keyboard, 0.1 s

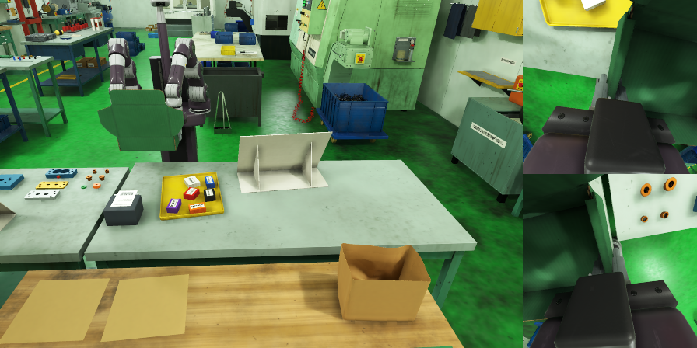R -647 666 1520, 0 100 -8, -100 0 -6, 13. L -397 665 1538, 0 100 -8, -100 0 -6, 13. Base. Camera 1695, 1 49 87, 100 -2 0

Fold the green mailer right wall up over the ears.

R> x6 L> x6 B 4 -17 0.2
